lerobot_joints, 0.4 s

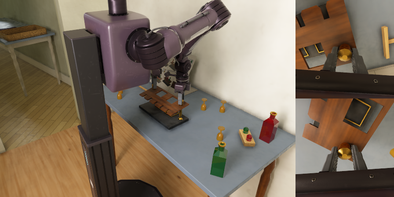R joints 108 -2 -132 102 -45 9 -115, 385 12 140, 0 0 -100, 81 59 0, 27. L joints 80 65 -104 119 -72 -14 127, 361 260 139, -1 0 -100, 28 96 0, 27. Torso joints 818. Base. Camera -307 -869 780, 42 76 -49, 87 -49 -3
{"right_j1.pos": 108.0, "right_j2.pos": -2.4, "right_j3.pos": -132.4, "right_j4.pos": 102.1, "right_j5.pos": -44.8, "right_j6.pos": 9.5, "right_j7.pos": -114.8, "right_grip.pos": 25, "left_j1.pos": 80.3, "left_j2.pos": 64.6, "left_j3.pos": -103.8, "left_j4.pos": 119.2, "left_j5.pos": -72.2, "left_j6.pos": -14.3, "left_j7.pos": 126.7, "left_grip.pos": 25, "t1.pos": 818.3, "forward.pos": 0.0, "left.pos": 0.0, "turn_left.pos": 0.0}

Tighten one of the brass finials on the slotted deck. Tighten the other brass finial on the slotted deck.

{"right_j1.pos": 101.1, "right_j2.pos": 2.9, "right_j3.pos": -124.7, "right_j4.pos": 100.8, "right_j5.pos": -54.7, "right_j6.pos": 4.7, "right_j7.pos": -71.7, "right_grip.pos": 0, "left_j1.pos": 83.5, "left_j2.pos": 64.1, "left_j3.pos": -107.7, "left_j4.pos": 119.1, "left_j5.pos": -70.6, "left_j6.pos": -13.2, "left_j7.pos": 78.6, "left_grip.pos": 0, "t1.pos": 818.7, "forward.pos": 0.0, "left.pos": -0.1, "turn_left.pos": 0.0}
